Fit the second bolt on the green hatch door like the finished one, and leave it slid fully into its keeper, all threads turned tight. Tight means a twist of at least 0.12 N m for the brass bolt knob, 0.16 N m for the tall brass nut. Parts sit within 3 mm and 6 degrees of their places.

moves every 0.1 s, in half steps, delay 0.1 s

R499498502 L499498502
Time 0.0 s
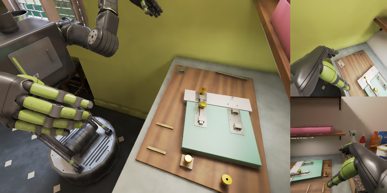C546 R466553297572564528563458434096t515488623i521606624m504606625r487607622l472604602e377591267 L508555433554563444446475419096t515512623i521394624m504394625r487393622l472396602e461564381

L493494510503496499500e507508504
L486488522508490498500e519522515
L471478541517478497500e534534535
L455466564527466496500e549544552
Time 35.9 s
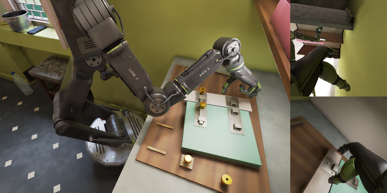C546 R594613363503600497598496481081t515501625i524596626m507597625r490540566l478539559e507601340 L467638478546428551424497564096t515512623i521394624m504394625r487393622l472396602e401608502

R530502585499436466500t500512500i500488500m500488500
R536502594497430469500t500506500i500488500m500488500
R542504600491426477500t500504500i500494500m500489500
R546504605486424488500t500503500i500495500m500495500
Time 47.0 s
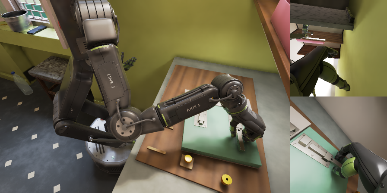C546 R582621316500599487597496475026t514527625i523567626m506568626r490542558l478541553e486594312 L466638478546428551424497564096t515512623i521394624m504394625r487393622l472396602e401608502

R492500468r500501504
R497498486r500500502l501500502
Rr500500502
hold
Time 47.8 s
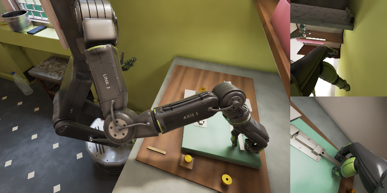C546 R580622309500599487597496475021t515529625i524564626m506565626r490540566l478539559e483593310 L466638478546428551424497564096t515512623i521394624m504394625r487393622l472396602e401608502

Rt500506500i500494500m500494500
Rt500506500i500494500m500494500
Rt500501499i500497499m500496499
Rt500506497i499497498
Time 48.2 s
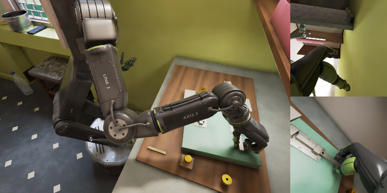C546 R580622309500599487597496475011t515533626i524559626m507559627r490540566l478539559e483593310 L466638478546428551424497564096t515512623i521394624m504394625r487393622l472396602e401608502

Rt501511496i499496498m499497497r500500498l501500498
Rt501515495i499494498m499496497r500500497
Rt501513496r500500497l501500497
Rm500495498r500500497
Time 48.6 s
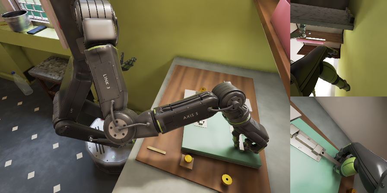C546 R580622309500599487597496475010t515534624i524559625m506559625r490540564l479540558e483593310 L466638478546428551424497564096t515512623i521394624m504394625r487393622l472396602e401608502

Rr500500497l500500498
Rr500500497l500500498
hold
Rr500501497l500501498
hold
R499494502r500501498l500501498
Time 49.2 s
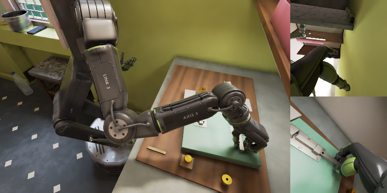C546 R580622309500599487597496474010t515534624i524559625m506559625r490540559l479540554e483593310 L466638478546428551424497564096t515512623i521394624m504394625r487393622l472396602e401608502

hold
Rr500501498l500501498
hold
hold
R501498506500502500500i498493498r499502499
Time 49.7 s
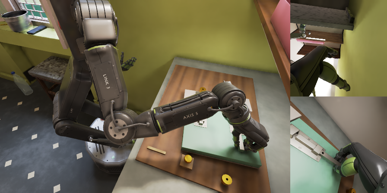C546 R580621309500599487597496474010t515534624i524559625m506559625r490542556l478542551e483593310 L466638478546428551424497564096t515512623i521394624m504394625r487393622l472396602e401608502

R502496508
R501496513
R503496517
R503498514
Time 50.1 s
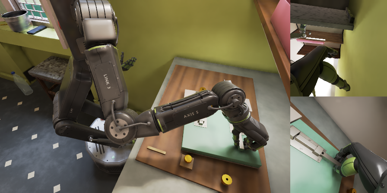C546 R580621310500599487596496474010t515534624i524559626m506559625r490543556l478542551e483593311 L466638478546428551424497564096t515512623i521394624m504394625r487393622l472396602e401608502

R502498511
hold
hold
hold
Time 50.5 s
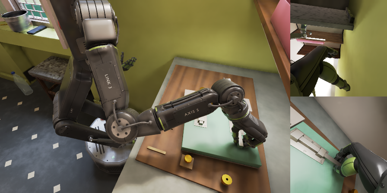C546 R580621312500599487596496474010t515534624i524559626m506559625r490543556l478542551e484593311 L466638478546428551424497564096t515512623i521394624m504394625r487393622l472396602e401608502

R501496506
R502498508
R503498514
R504498519
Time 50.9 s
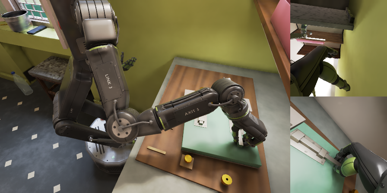C546 R581622313500599487596496474010t515534624i524559626m506559625r490543556l478542551e485593312 L466638478546428551424497564096t515512623i521394624m504394625r487393622l472396602e401608502

R505498525
R508498527
R507496526
R504496522
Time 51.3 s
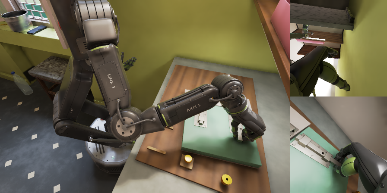C546 R582622318500599487596496474010t515534624i524559626m506559625r490543556l478542551e487594313 L466638478546428551424497564096t515512623i521394624m504394625r487393622l472396602e401608502

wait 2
R499498502
hold
Rt502509498i499495499m500496499
R499496502t501503499i500498499m500499499
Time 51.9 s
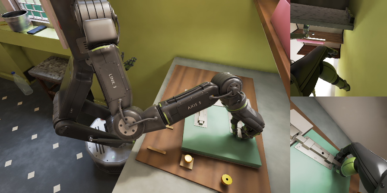C546 R583622320500599487596496474010t515534624i524559626m506559625r490543556l478542551e488595314 L466638478546428551424497564096t515512623i521394624m504394625r487393622l472396602e401608502

Rt500499500i500501500m500501500
Rt500497500i500503500m500503500
R499494502t500495500i500505500m500505500
R499484502501500496500t500484500i500517500m500516500r500498504l501498502
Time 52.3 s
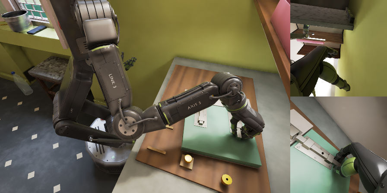C546 R583622320500599487596496474014t515532624i524560626m506561625r490543556l478542551e488594314 L466638478546428551424497564096t515512623i521394624m504394625r487393622l472396602e401608502

R497474498501500491500t500482500i500519500m500518500l501497503
R481470478500496486500r500498507l500499504
R464472452501494481500r500500504l500499503
R449482428501494484500t500498500r500500502
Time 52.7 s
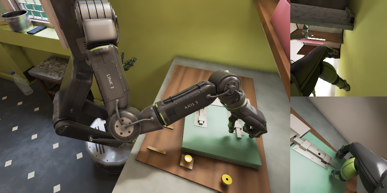C546 R581617318507599488596490475049t515515625i524579626m507579625r490541560l478539554e484594312 L467638478546428551424497564096t515512623i521394624m504394625r487393622l472396602e401608502

R442492411499494490500r500500502l501500502
R440498405501494498500r500500502l501500502
R442498406506494506500r500500502
R449498414507494512500r500500502l500500502
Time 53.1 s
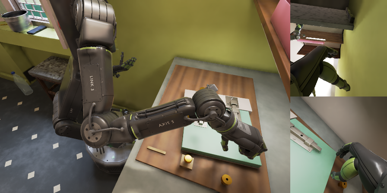C546 R569615299515598489596482479053t515513625i524581626m506580625r490541564l479539557e466593308 L466638478546428551424497564096t515512623i521394624m504394625r487393622l472396602e401608502

R459498427510496514500
R476504457513498516500r500499501l500500502
R493510486513498516500
R501506498507500512500
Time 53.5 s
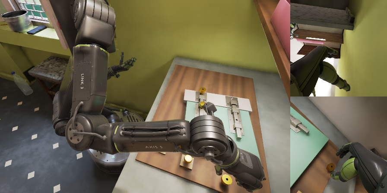C546 R560615283506600497598493481053t515513625i524581626m506580625r490541566l478539559e462588303 L466638478546428551424497564096t515512623i521394624m504394625r487393622l472396602e401608502

R502500501
hold
hold
hold
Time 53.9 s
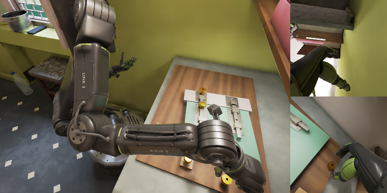C546 R560616283501600500598499481053t515513625i524581626m506580625r490540566l478539560e464586302 L466638478546428551424497564096t515512623i521394624m504394625r487393622l472396602e401608502

hold
R502502504
hold
hold
hold
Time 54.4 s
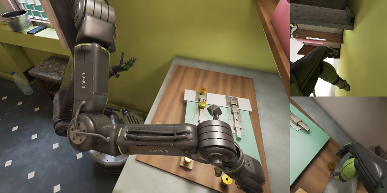C546 R560617283501600500598499481053t515513625i524581626m506580625r490540566l478539560e464586302 L466638478546428551424497564096t515512623i521394624m504394625r487393622l472396602e401608502

R500508500t500512500i500488500m500488500
R500520500
R502528501t500512500i500487500m500488500
R502530501t500504500
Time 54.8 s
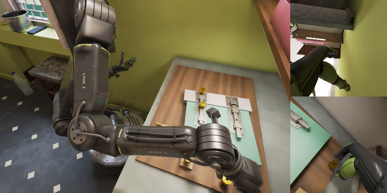C546 R560620283501600500598499481032t515523625i524570626m506570625r490540566l478539560e464587302 L466638478546428551424497564096t515512623i521394624m504394625r487393622l472396602e401608502

R501526503t500504500m500496500
R501520503t500502499i500497499m500498499
R501512503t501509497i499493498m500495498r500501498l501500498
Rt501513497i499491498m500494498r500500497
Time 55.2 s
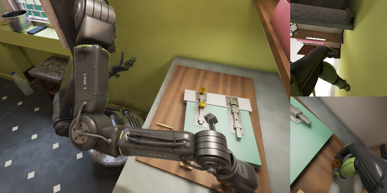C546 R560626283501600500598499481023t515527624i524565626m506564625r490540566l478539560e464589304 L466638478546428551424497564096t515512623i521394624m504394625r487393622l472396602e401608502

Rt502513497r500500497l501500497
Rt502514497i499492498m499495499r500500497
Rt502511497i499493498m499496499r500500497l501500497
Rt502508498i499495498m500498499r500500497
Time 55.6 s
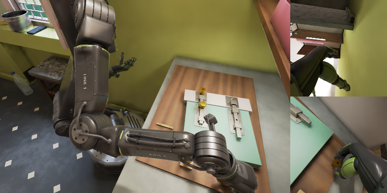C546 R560626283501600500598499481020t514528624i524563626m506562625r490540562l479539556e463589304 L466638478546428551424497564096t515512623i521394624m504394625r487393622l472396602e401608502

Rt501505499i499496499m500500499r500500497l500501498
R501498503t501504499i499497499l500501498
Rt501503499m500501500r500501499
Rr500502500l500501500
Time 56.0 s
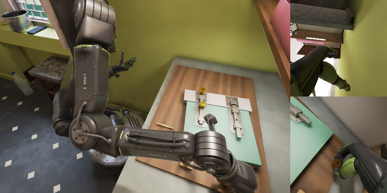C546 R560626283501600500598499481021t514528624i524564626m506563624r490540559l479540554e463589304 L466638478546428551424497564096t515512623i521394624m504394625r487393622l472396602e401608502

R501496503t501505499i499496499m500499500
R501484503498500496500t502509498i499494498m500497499r499501499l500501499
R501468503496500492500t502512497i499493498m500496498r499501498
R500446507491498489500t502511498m500496499l500501498
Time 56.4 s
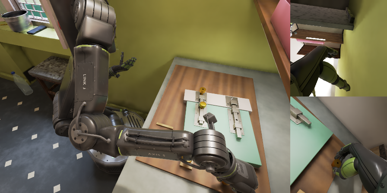C546 R560624283503600499598497481021t515528624i524564625m506563624r490542559l478541553e463589304 L466638478546428551424497564096t515512623i521394624m504394625r487393622l472396602e401608502

R503434517487496487500r500501498
R515442546487488484500
R528458577487480484500t501508498i499494498m500498499l500500499
R540478599488474485500t501506499i499495499m500499500
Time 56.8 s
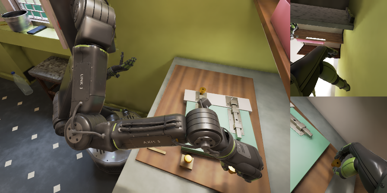C546 R562611289515598490598484489020t515528624i524564625m506562624r490543557l478542551e460589304 L466638478546428551424497564096t515512623i521394624m504394625r487393622l472396602e401608502

R547492610492470487500t501504499i499496499l501500500e519506503
R548498611494470491500t501503499i500497499m501500500r500500502l501499502e529502500
R547498613496470492500t500502500r500499503l501499503
R547498613498468496500t500502500i500498500m500501500r500499504l500499503
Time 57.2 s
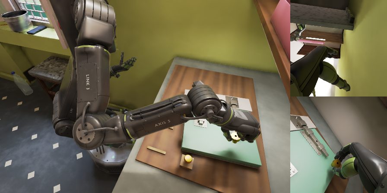C546 R573610313525596488596476512021t515527624i524564625m507563625r490542557l478541552e465591305 L466638478546428551424497564096t515512623i521394624m504394625r487393622l472396602e401608502

R547498610500468500500t500504500r500499503l500499502
R548496611501470503500t501504499m499500500
R548496611501470506500i499496499m500498500l501500501
R548498611502468511500r500500501l501500501
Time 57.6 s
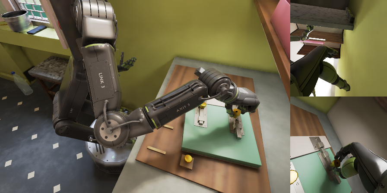C546 R583610338527596494591477534022t515527625i524564626m506564625r490541561l478540555e479589305 L466638478546428551424497564096t515512623i521394624m504394625r487393622l472396602e401608502

R548498609503470517500t501502500m500499500r500500502l501500502
R546500598504474519500i500497499
R542504585504476522500r500499502
R525510553502484526500l500499501
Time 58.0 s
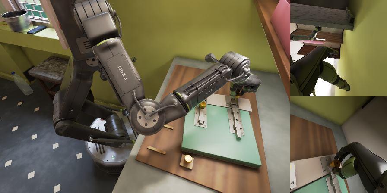C546 R593611361514599500584488553022t515526625i524563626m506563625r490541563l479540557e500584311 L466638478546428551424497564096t515512623i521394624m504394625r487393622l472396602e401608502

R509512518502494523500
R501508503501500513500t500502499
Rl500500501
Rr500500501
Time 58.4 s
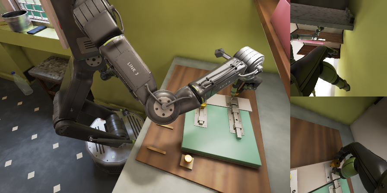C546 R595613366501600501582499557022t515526625i524563626m506563625r490540564l479539558e510583318 L467638478546428551424497564096t515512623i521394624m504394625r487393622l472396602e401608502

hold
Rt501503500
Rt501505500r500500499
R497496501l501500499
Rt501504499
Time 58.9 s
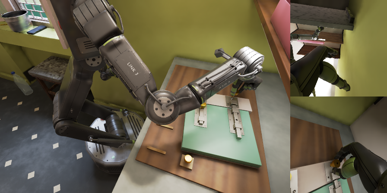C546 R595613366501600502582498557022t515526625i524563625m506563625r490540565l478539558e510583318 L467638478546428551424497564096t515512623i521394624m504394625r487393622l472396602e401608502

R497496501t501503499
hold
Rt501502500
hold
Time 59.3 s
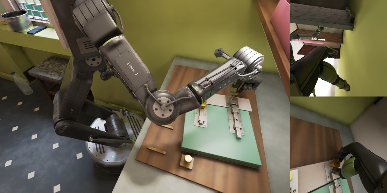C546 R595613366501600502582498557022t515527625i524563626m506563625r490540564l479539558e510583318 L467638478546428551424497564096t515512623i521394624m504394625r487393622l472396602e401608502

R499498502496500495500
R497502501489500483500i499498500r500500501l500500501
R496502502487498479500
R496500502
